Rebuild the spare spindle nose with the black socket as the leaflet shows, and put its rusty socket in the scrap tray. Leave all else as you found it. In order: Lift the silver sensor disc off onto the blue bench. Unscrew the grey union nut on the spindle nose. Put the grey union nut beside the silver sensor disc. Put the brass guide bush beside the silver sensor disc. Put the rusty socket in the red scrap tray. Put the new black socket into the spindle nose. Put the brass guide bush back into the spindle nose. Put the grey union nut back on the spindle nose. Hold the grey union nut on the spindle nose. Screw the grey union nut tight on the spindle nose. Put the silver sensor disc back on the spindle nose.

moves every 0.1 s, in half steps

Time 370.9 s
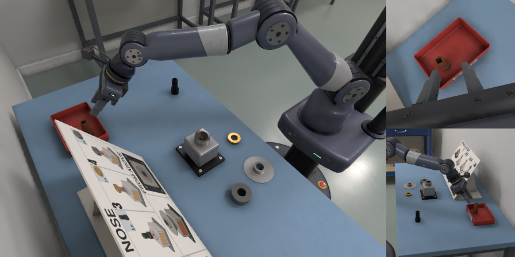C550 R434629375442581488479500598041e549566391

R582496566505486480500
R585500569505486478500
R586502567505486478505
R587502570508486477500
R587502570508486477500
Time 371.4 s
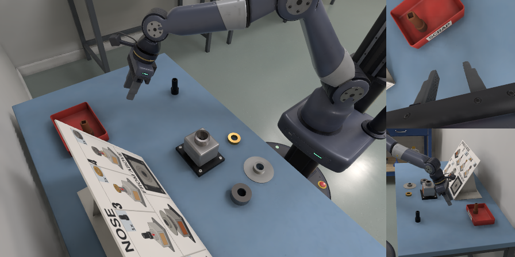C550 R456629394460591486467500594046e560552400

R587502570507486479500
R587502570507486479500
R589502571510486478500
R587502570510486478500
R582504567509484480500
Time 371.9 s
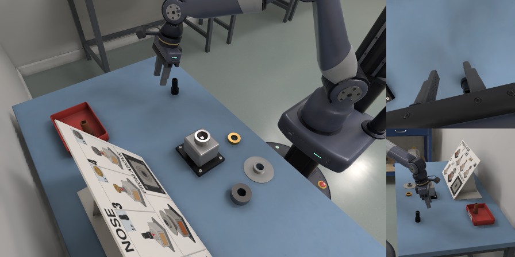C550 R479630412479597489455501589046e570544407

R571506561511486481500
R556508547512486479500
R539510531512486479500
R523514517513486482500
R512516508512486483500
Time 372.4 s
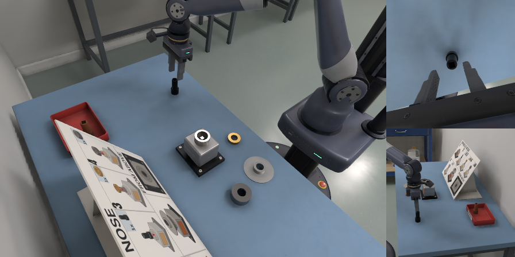C550 R490633422497600497443500582046e571543410

R504510502508492488500
hold
hold
hold
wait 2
R502502501
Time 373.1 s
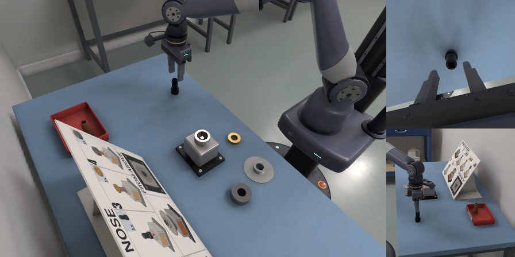C550 R490634422501600500441501581046e569545409

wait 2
R501498498
hold
R500500500
R497510501
R496522500
